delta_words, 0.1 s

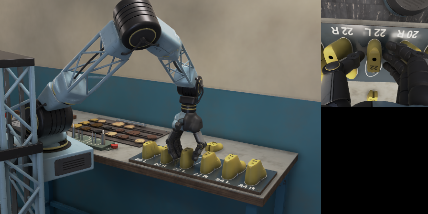R 119 529 1466, 0 100 0, -85 0 52, 45, tips 0 -37 176, 30 35 178, 0 32 179, -30 35 178. Base. Camera 594, 1 23 97, 100 -3 0

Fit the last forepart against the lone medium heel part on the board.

R close 3t500502500i500500500r500500500
